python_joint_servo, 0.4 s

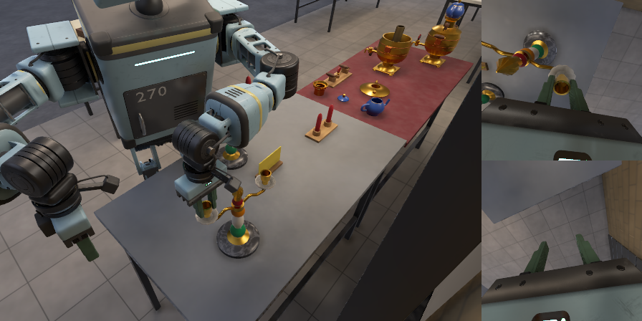R joints 103 55 -74 99 -92 101 -55, 497 -323 1042, 1 -1 -100, 99 14 1, 54. L joints 110 -1 -93 71 92 -88 -94, 496 -65 988, 0 2 -100, 25 -97 -2, 28. Torso joints 466. Base. Camera 932 -219 1565, -64 37 -68, 50 87 0
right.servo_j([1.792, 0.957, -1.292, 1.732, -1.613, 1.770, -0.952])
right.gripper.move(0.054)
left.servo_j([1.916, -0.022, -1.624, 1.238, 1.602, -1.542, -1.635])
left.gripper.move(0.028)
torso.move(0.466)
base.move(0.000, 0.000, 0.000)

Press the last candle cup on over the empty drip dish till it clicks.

right.servo_j([1.792, 0.957, -1.292, 1.731, -1.614, 1.769, -0.953])
left.servo_j([1.901, -0.023, -1.631, 1.234, 1.591, -1.531, -1.637])
left.gripper.move(0.019)
